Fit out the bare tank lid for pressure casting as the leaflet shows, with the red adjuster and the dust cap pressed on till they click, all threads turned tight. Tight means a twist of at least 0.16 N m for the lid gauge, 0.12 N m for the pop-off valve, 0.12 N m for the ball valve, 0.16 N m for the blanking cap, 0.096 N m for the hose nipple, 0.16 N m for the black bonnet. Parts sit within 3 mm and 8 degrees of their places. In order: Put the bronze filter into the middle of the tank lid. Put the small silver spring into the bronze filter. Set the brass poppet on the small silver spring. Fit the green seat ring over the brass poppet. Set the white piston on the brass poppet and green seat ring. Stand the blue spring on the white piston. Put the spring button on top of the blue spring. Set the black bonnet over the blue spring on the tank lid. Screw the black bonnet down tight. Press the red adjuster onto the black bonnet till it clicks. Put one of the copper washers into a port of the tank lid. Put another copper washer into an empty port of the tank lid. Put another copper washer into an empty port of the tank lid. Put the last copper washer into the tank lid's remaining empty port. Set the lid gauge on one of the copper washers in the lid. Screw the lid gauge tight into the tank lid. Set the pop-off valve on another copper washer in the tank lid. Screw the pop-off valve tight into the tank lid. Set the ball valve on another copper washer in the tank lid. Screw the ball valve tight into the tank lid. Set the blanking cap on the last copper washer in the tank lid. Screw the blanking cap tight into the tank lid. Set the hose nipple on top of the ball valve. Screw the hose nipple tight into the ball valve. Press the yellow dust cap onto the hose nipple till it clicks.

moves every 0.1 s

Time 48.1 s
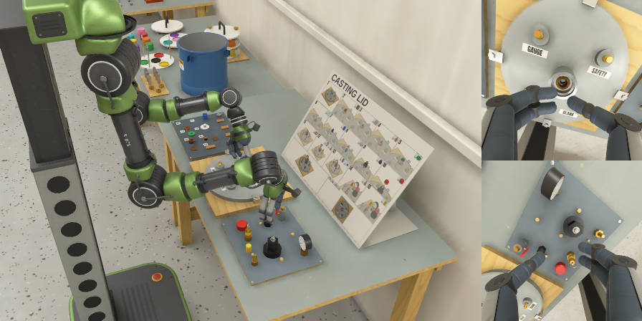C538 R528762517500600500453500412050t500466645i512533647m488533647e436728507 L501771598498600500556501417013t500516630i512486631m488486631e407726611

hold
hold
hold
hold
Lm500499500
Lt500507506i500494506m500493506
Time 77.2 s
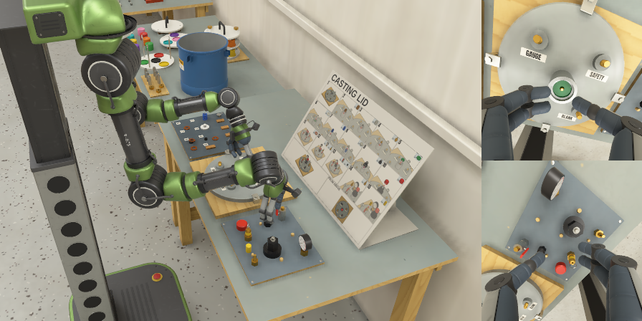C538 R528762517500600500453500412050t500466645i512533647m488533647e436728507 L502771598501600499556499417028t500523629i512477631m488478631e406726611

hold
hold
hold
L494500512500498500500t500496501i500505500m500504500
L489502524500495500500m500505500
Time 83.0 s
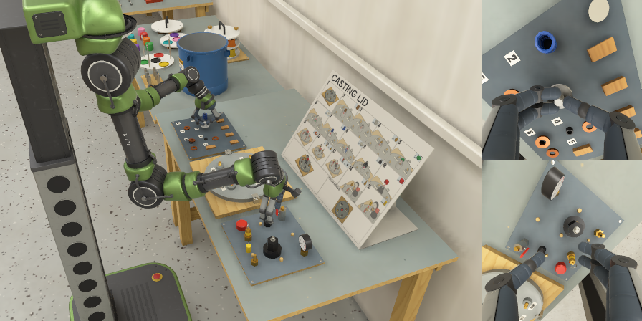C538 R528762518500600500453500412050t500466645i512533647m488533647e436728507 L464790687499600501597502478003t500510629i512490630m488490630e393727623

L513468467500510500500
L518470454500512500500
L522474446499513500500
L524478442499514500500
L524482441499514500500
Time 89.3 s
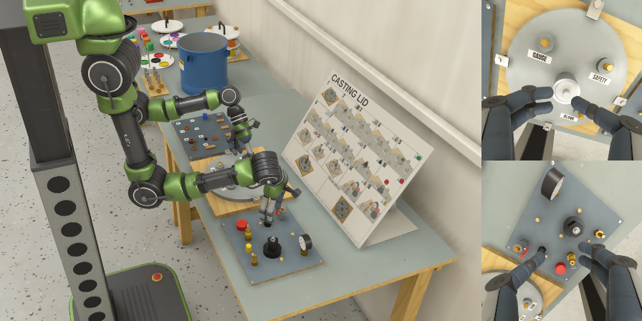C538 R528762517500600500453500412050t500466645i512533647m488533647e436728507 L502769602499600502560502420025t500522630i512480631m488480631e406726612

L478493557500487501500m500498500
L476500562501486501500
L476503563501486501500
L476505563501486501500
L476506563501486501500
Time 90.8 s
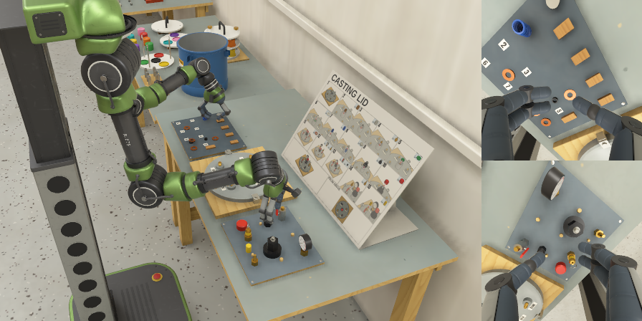C538 R528762518500600500453500412050t500466645i512533647m488533647e436728507 L472778680494600501595506470028t500523630i512478631m488478631e397727624

L476516561501486500500
L477517559501486501500
L480518551501487501500
L484517540501490501500
L490512524501494500500
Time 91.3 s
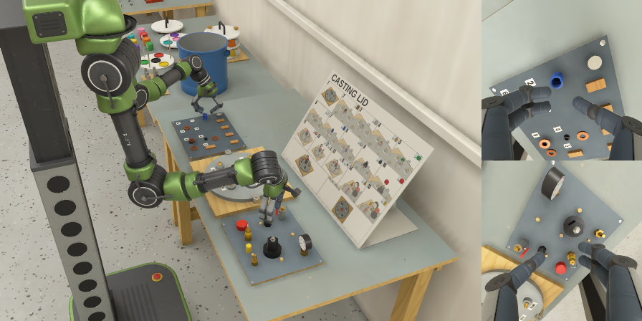C538 R528762518500600500453500412050t500466645i512533647m488533647e436728507 L463785703493600500599507488028t500523630i512478631m488478631e400724634

L495505511501497500500
hold
hold
hold
hold
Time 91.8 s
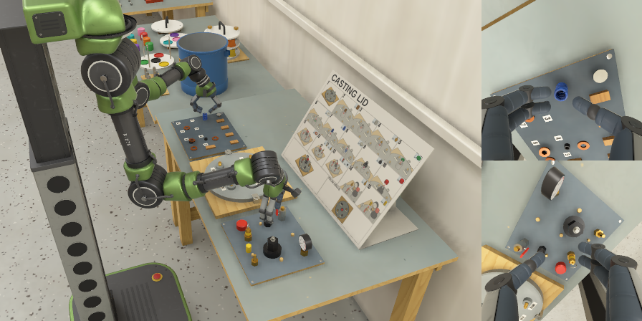C538 R528762518500600500453500412050t500466645i512533647m488533647e436728507 L462787706493600500599507491028t500523630i512478631m488478631e400724636

hold
hold
L500500499
hold
hold
L500499499
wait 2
L499505499
L499511499
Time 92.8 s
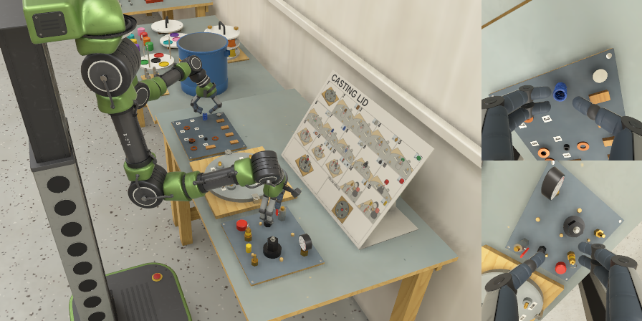C538 R528762518500600500453500412050t500466645i512533647m488533647e436728507 L462788706493600500599507491028t500523630i512478631m488478631e400724635

L499515499
L499514499
hold
L499504499
hold
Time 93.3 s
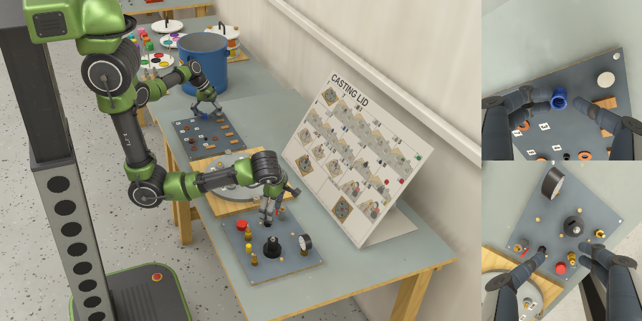C538 R528762518500600500453500412050t500466645i512533647m488533647e436728507 L462792706493600500599507491028t500523630i512478631m488478631e400724636

hold
Lt500496500i500505500m500504500
Lt500495500m500505500
Lt500495500i500505500m500505500
Lt500495500i500505500m500505500
Lt500495500i500505500m500505500
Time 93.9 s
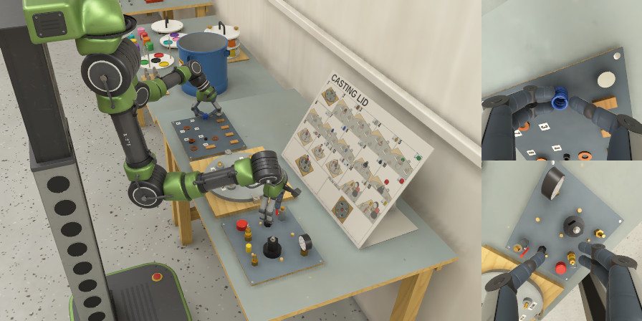C538 R528762518500600500453500412050t500466645i512533647m488533647e436728507 L462792705493600500599507491018t500518630i512483631m488483631e400724636

Lt500495500i500505500m500505500
Lt500499499i500501499m500501499
Lt500497498i500502498m500501499
Lt500497497i500503497m500502498
Lt500496498
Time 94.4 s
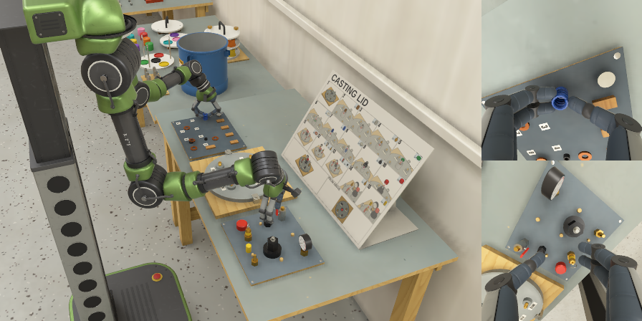C538 R528762518500600500453500412050t500466645i512533647m488533647e436728507 L462792705493600500599507491014t500516629i512485631m488485631e400724636

Li500504499m500503499
hold
hold
L499493499
L500486498500501500500
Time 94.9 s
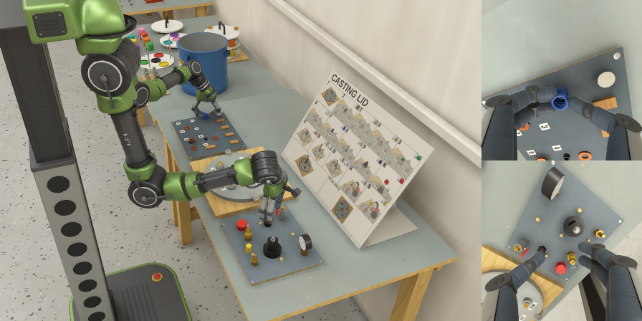C538 R528762518500600500453500412050t500466645i512533647m488533647e436728507 L462792705493600500599507491013t500516629i512485631m488486631e400724636

L503476489500504500500
L507469478500508500500
L513467463500511500500
L517468451500513500500
L520473441500514500500
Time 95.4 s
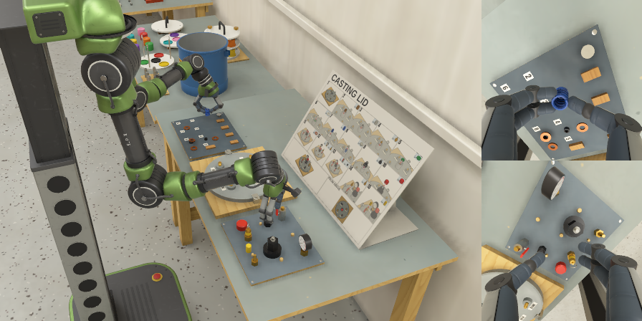C538 R528762518500600500453500412050t500466645i512533647m488533647e436728507 L466781695493600501598507480013t500516629i512485631m488486631e399725630

L521477438500514500500
L521481437500514500500
L522484436499514500500
L522486436499514500500
L522487436499515500500
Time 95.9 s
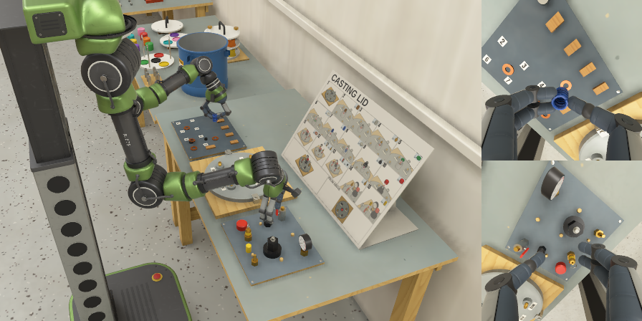C538 R528762518500600500453500412050t500466645i512533647m488533647e436728507 L476772669494600503592507460013t500516629i512485631m488486631e396727621

L522488436499515500500
L522490435499515500500
L522491435499514500500
L523492435500514499500
L523493435500514499500
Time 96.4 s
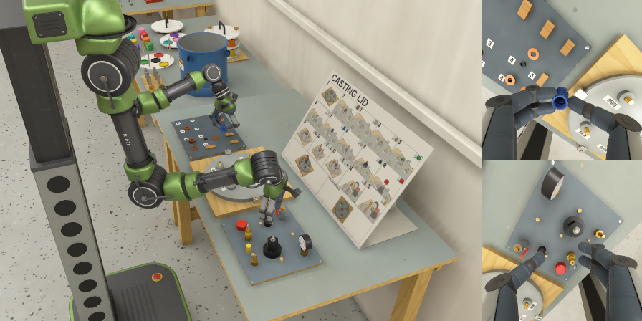C538 R528762518500600500453500412050t500466645i512533647m488533647e436728507 L486768642494600505581508442013t500516629i512485631m488486631e397727617

L523494435499514499500
L522495435499514500500
L522496435499514500500
L522497435499515500500
L522500436499514500500
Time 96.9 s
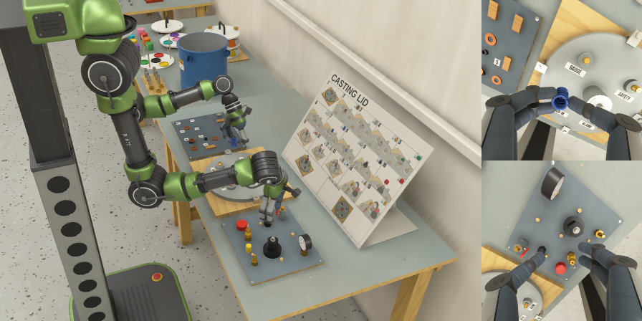C538 R528762517500600500453500412050t500466645i512533647m488533647e436728507 L497767615495600506567508426013t500516629i512485631m488486631e404726613

L519503444499513500500
L515506455499510500500
L509505473499506499500
L503503487
hold
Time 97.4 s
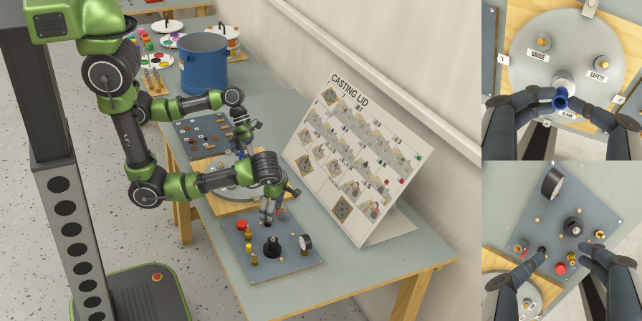C538 R528762517500600500453500412050t500466645i512533647m488533647e436728507 L503768598496600506557507418013t500516629i512485631m488486631e410725610

hold
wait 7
L499499501
hold
hold
L498503501
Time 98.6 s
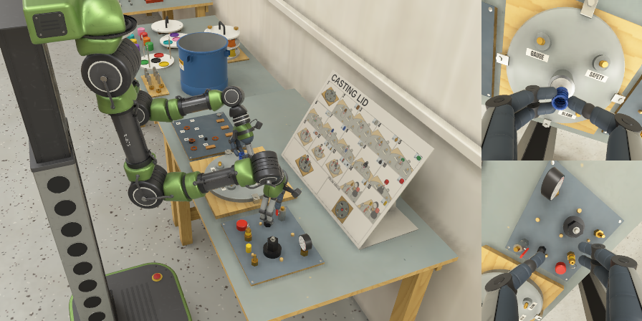C538 R528762517500600500453500412050t500466645i512533647m488533647e436728507 L503769598496600505557507418013t500516629i512485631m488486631e410725610

L497506502
Lt500497499i500504497
hold
hold
hold
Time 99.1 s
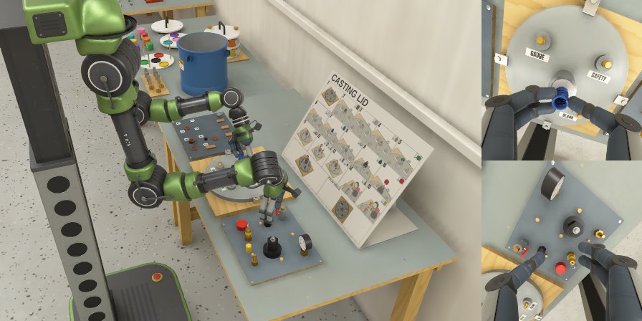C538 R528762517500600500453500412050t500466645i512533647m488533647e436728507 L503770598496600505557507418014t500516629i512485631m488486631e409725611

hold
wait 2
L499504500
L499508500
L499508500
Lt500498499i500503499m500502499
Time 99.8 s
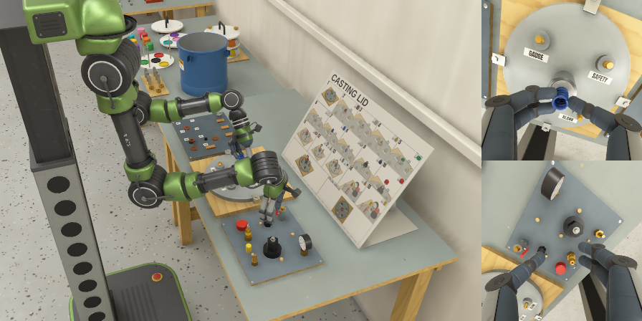C538 R528762517500600500453500412050t500466645i512533647m488533647e436728507 L503772598496600505557507418014t500516629i512485631m488486631e409725611

Lt500499500i500501500m500501500
Lt500501500i500499500m500499500
Lt500502500i500498500m500498500
Lt500504500i500496500m500496500
Lt500504500i500496500m500495500
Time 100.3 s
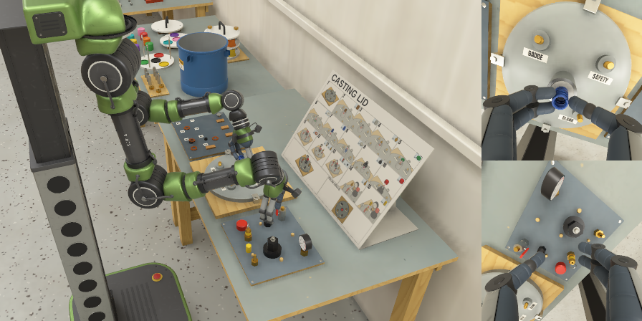C538 R528762517500600500453500412050t500466645i512533647m488533647e436728507 L503773598496600505557507418018t500518630i512483631m488484631e409725611

hold
hold
hold
hold
R499504494500502500500 L499489500
R499510487500503500500 L498479503t500501500i500499500m500499500
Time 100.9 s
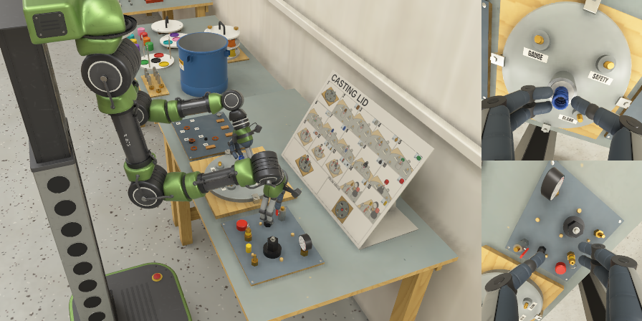C538 R528762517500600500452500412050t500466645i512533647m488533647e436728507 L503772598496600505557507418024t500521630i512480631m488480631e409725611

R499519479500505500500 L495474518500497500500
R499525476500506500500 L492478535500493500500
R500527479500507499500 L488488552500489500500
R499524485500506499500 L486496562500487500500
R499516492 L484503567500487500500
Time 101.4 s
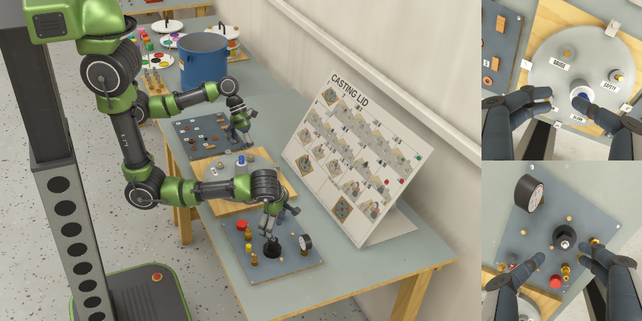C538 R529772509500600500445500416050t500466645i512533647m488533647e434728507 L500765613496600505565506424026t500522630i512479631m488479631e406726614

L485506568500487500500
L485509568501487500500
L485510567501486500500
L485511567501486500500
L485512567500487500500
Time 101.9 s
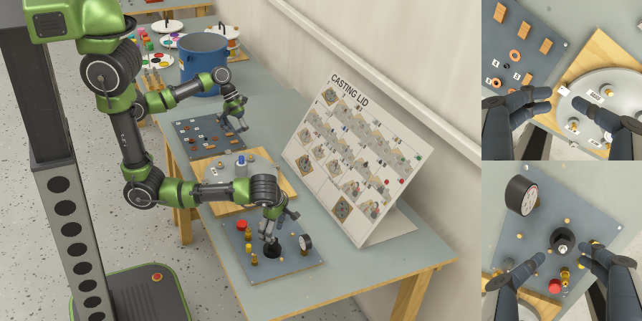C538 R529774508500600500444500417050t500466645i512533647m488533647e433728507 L493768641495600504579506438026t500522630i512479631m488479631e403726618

L485512567500487500500
L485513567501487500500
L485514566501486500500
L485514566501487499500
L485515566501487499500
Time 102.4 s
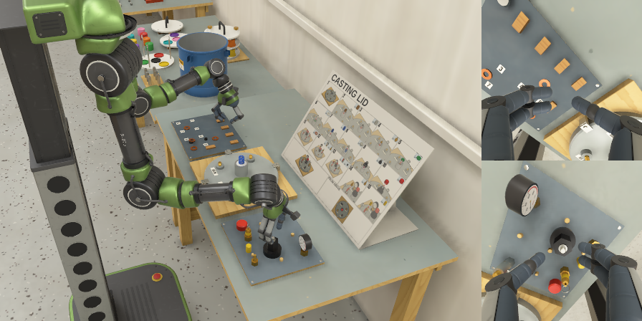C538 R528774508500600500444500417050t500466645i512533647m488533647e433728507 L487774669495600502589506455026t500522630i512479631m488479631e404725626

L485516566501487500500
L486517565501486500500
L486519564500486500500
L486521564500486499500
L486522562501487499500
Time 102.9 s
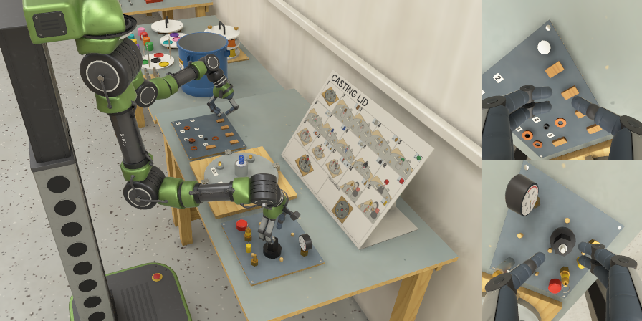C538 R528774508500600500444500417050t500466645i512533647m488533647e433728507 L481782697495600501596505473026t500522630i512479631m488479631e408721637

L487523553501489500500
L490522540501491500500
L494515524501494500500
hold
hold
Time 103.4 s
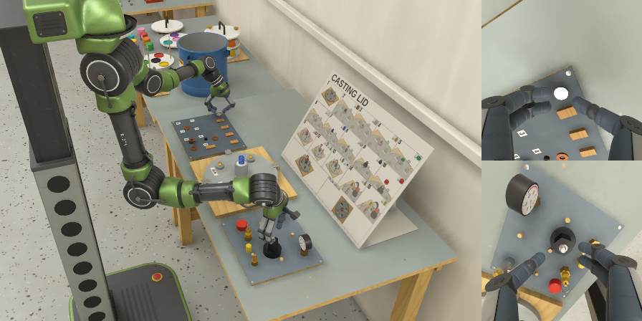C538 R528774508500600500444500417050t500466645i512533647m488533647e433728507 L477790713495600500599505485026t500522630i512479631m488479631e411717647

L499500499
hold
hold
L499505499
L499511499
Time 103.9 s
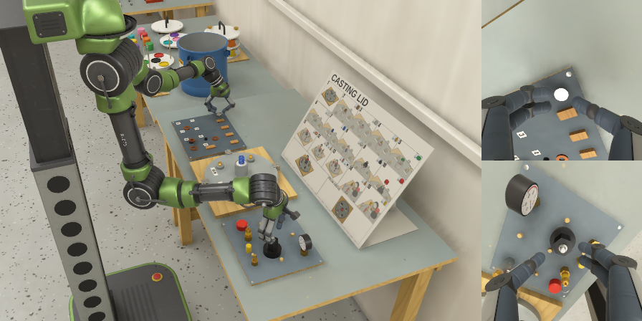C538 R528774508500600500444500417050t500466645i512533647m488533647e433728507 L477791713495600501599505486026t500522630i512479631m488479631e411717647

L499514499
L499514499
L499509499
hold
hold
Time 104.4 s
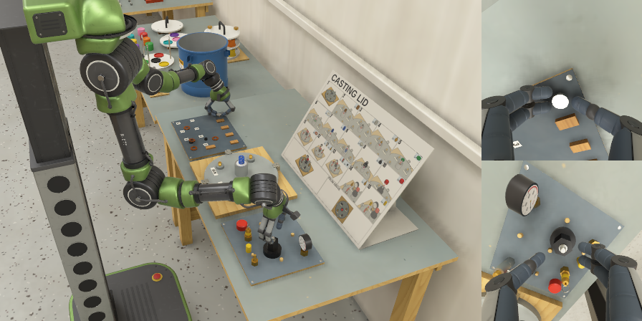C538 R528774508500600500444500417050t500466645i512533647m488533647e433728507 L477796713495600501599505486026t500522629i512479631m488479631e412716648

hold
Lt500496500i500505499m500505499
Lt500495500
Lt500495500i500506500m500505500
L499500500t500495500i500505500m500505500
Lt500501500i500505500m500500501
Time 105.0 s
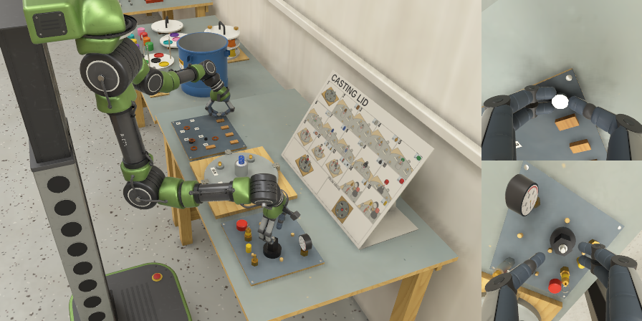C538 R528774508500600500444500417050t500466645i512533647m488533647e433728507 L477796713495600501599505486016t500517629i512485631m488484631e412716648

Lt500499500i500501500m500501500
Lt500498499i500501499m500502499
Lt500496498i500501498m500503498
Li500502498
Lt500497499
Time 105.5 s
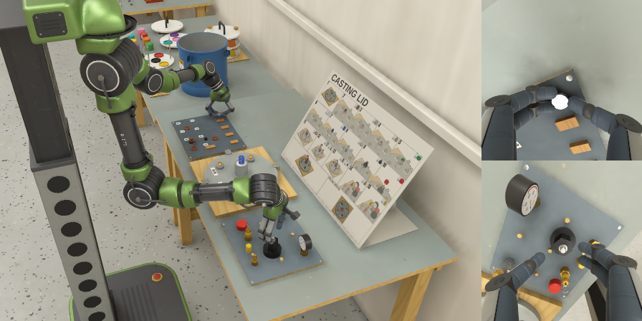C538 R528774508500600500444500417050t500466645i512533647m488533647e433728507 L477796713495600501599505486014t500516628i512485630m488484630e412716648

hold
hold
hold
hold
L500500499
hold
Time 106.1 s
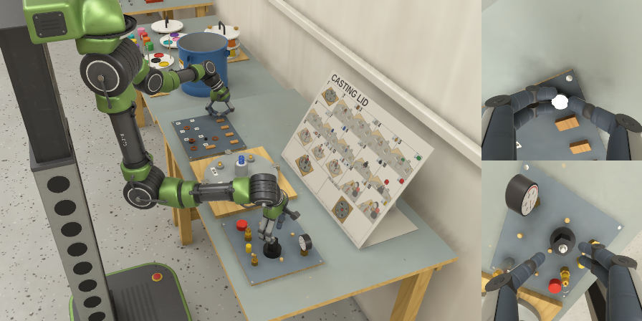C538 R528774508500600500444500417050t500466645i512533647m488533647e433728507 L477796713495600501599505486014t500516629i512485630m488484630e412716648

hold
L500493498
L500486496500501500500
L502474488500504500500
L504466477500507500500
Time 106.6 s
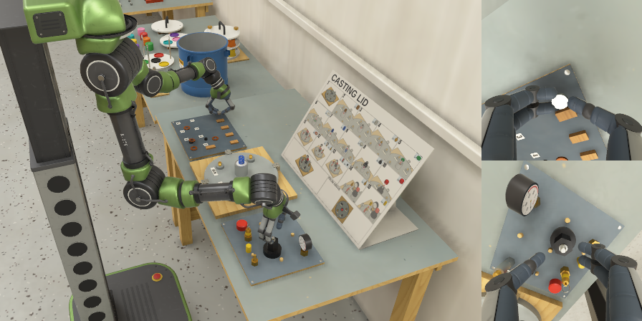C538 R528774508500600500444500417050t500466645i512533647m488533647e433728507 L478791711495600501598505483014t500516629i512485630m488484630e411717647

L507463461500510500500
L509465449500512500500
L511470440500513500500
L512474436499514500500
L513478434499514500500
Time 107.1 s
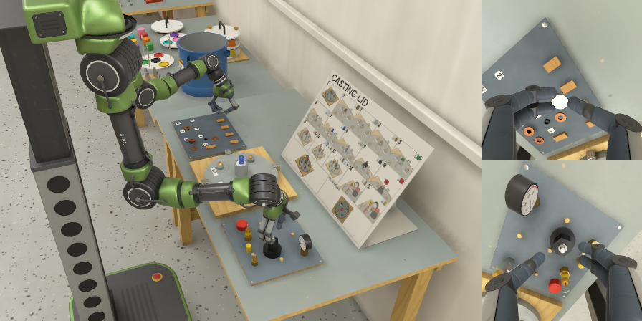C538 R528774508500600500444500417050t500466645i512533647m488533647e433728507 L483778688495600502594505466014t500516629i512485630m488484630e407722634

L513481433499513500500
L513483432499513500500
L513485432499513500500
L513486432499514500500
L514487432500514500500
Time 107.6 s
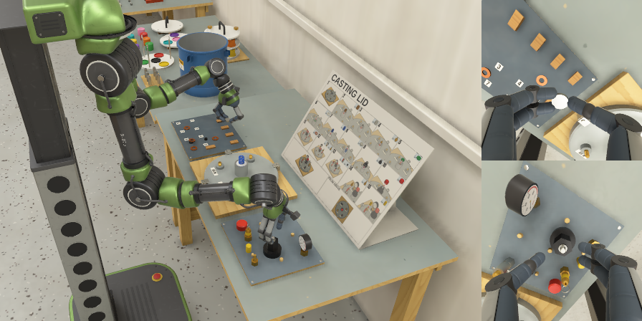C538 R528774508500600500444500417050t500466645i512533647m488533647e433728507 L489771660496600503585505448014t500516629i512485630m488484630e404725624

L513489431500514500500
L514490431499513500500
L513491431499513500500
L513492431499513500500
L513493431499513500500
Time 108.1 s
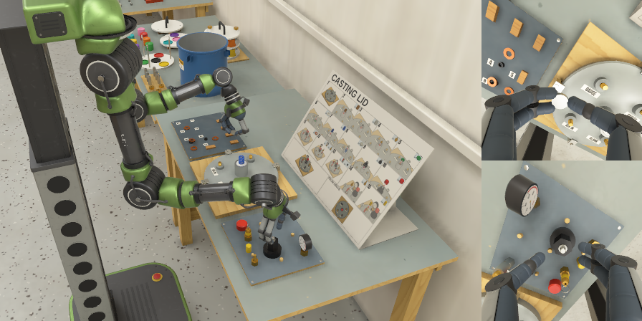C538 R528774508500600500444500417050t500466645i512533647m488533647e433728507 L496767631496600504573506432014t500516629i512485630m488484630e403726617

L514494431499513500500
L514496431499514499500
L513498433499513499500
L511501441499512500500
L509504453499510500500
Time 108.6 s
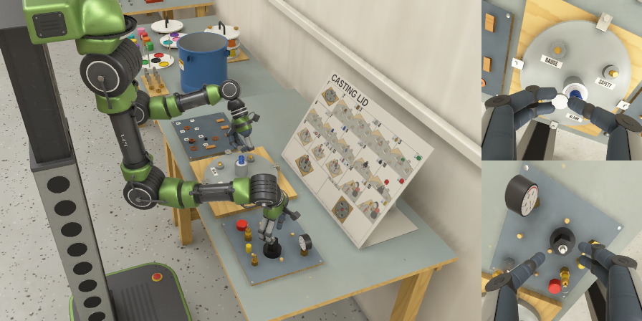C538 R529774508500600500444500417050t500466645i512533647m488533647e433728507 L502767604497600505560506420014t500516629i512485630m488484630e408725612

L505505470
hold
hold
hold
hold
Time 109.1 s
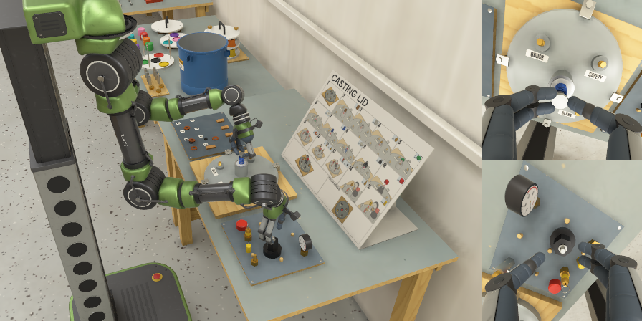C538 R529774508500600500444500417050t500466645i512533647m488533647e433728507 L504768598497600504556505418014t500516629i512485630m488484630e410725611

hold
hold
hold
Lt500497498i500502500
hold
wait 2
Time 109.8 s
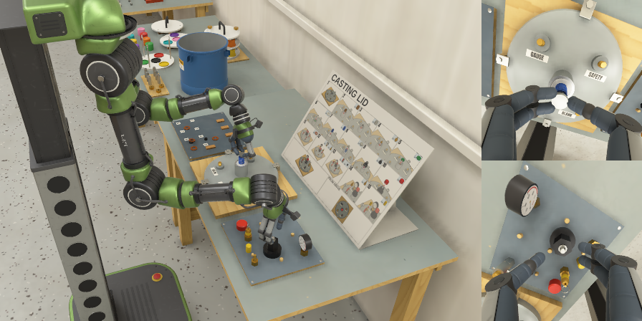C538 R529774508500600500444500417050t500466645i512533647m488533647e433728507 L504768598497600504557505418014t500516628i512485631m488484630e410725611

hold
L498499501
hold
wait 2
L499502500
L499505500
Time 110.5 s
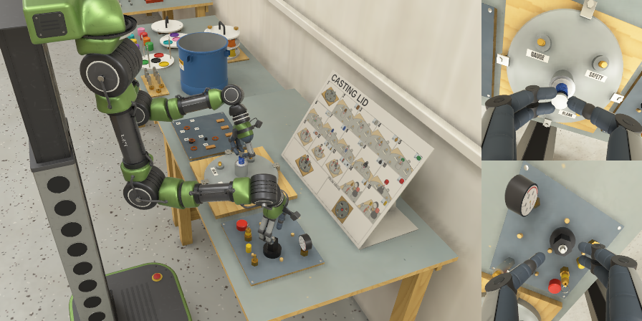C538 R529774508500600500444500417050t500466645i512533647m488533647e433728507 L503768598497600504557505418014t500516628i512485631m488484630e410725611

L499505500
hold
hold
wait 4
L499501501
L499503501
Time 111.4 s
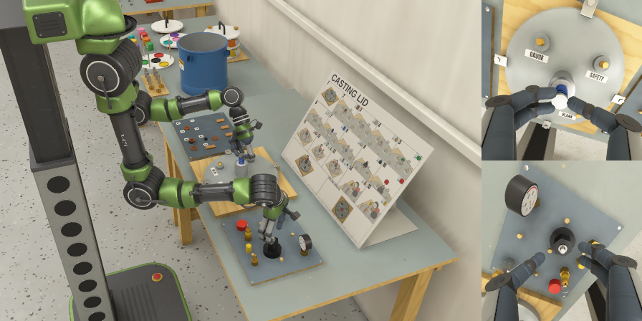C538 R529774508500600500444500417050t500466645i512533647m488533647e433728507 L503769598497600504556505418014t500516628i512485631m488484630e409725611

hold
Lt500498500
Lt500499500i500501500m500500501
Lt500501500i500499500m500499501
Lt500502499i500497500m500497501
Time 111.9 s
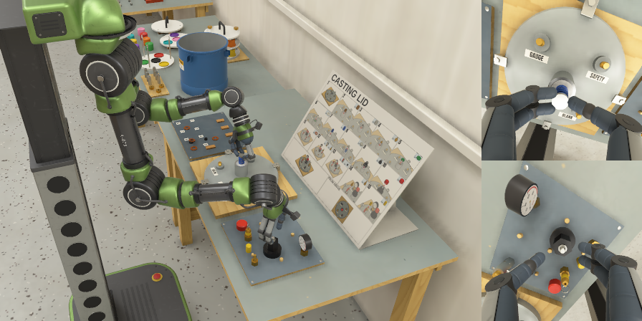C538 R528774508500600500444500417050t500466645i512533647m488533647e433728507 L503770598497600504557505418015t500517629i512485631m488485629e410725611

Lt500503499i500496500m500496501
L498501500t500503500i500496500m500495502
Li500497500m500495502
Lt500501500m500495502
Lm500495502
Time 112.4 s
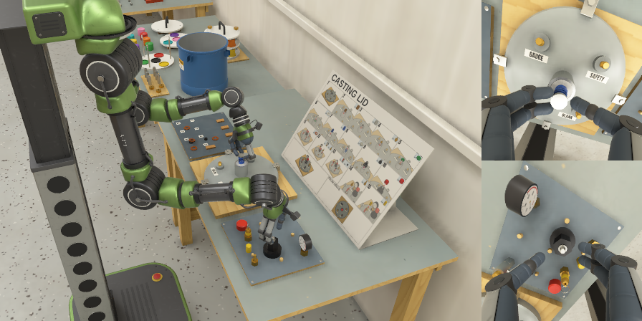C538 R529774508500600500444500417050t500466645i512533647m488533647e434728507 L503770598497600504557505418022t500520629i512480631m488482629e409725611

Lm500495503
Lm500495503
Lm500495503
Li500499500
Lt500501501m500501500
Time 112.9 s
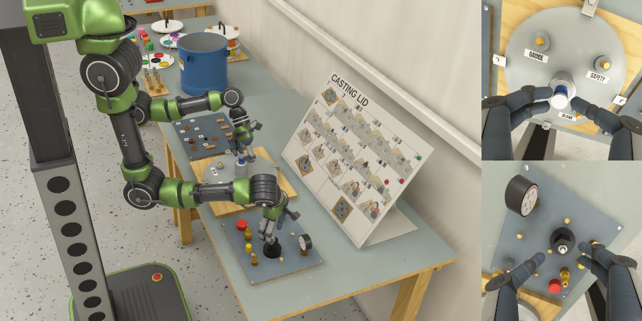C538 R529774508500600500444500417050t500466645i512533647m488533647e433728507 L503770598497600504557505418025t500520629i512480631m488476632e409725611

hold
R499505500 L499496500
R499515500 L499490500t500501500m500502499
R499523500 L495482504500498499500t500506500i500495499m500496499
R499524500 L489477511500495499500
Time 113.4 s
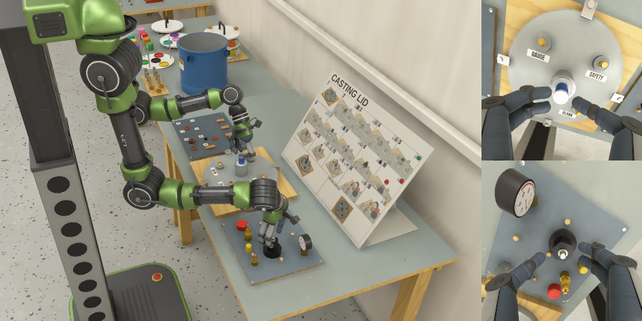C538 R529779508500600500444500417050t500466645i512533647m488533647e433728507 L503767599497600504557505418030t500524629i512477631m488477630e409725611

R499518500 L478480523499491499500m500496500
L466488534499488499500i500498500
L458499543499486498500
L454508546499486498500
L454515547499486498500
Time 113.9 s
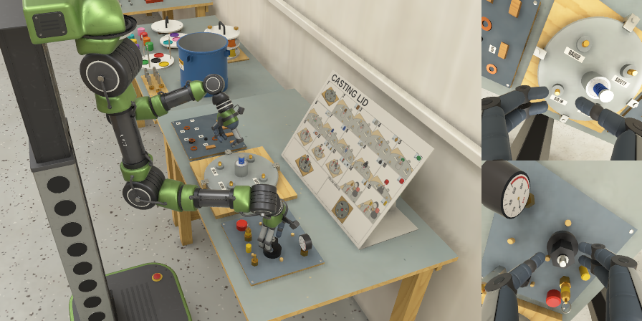C538 R529783508500600500444500417050t500466645i512533647m488533647e433728507 L488764614500600502571502430036t500527629i512474630m488474631e395728612

R499500500 L455519546499485499500
L456522545499485499500
L456524544499485498500
L456527543499485498500
L457528542499485498500
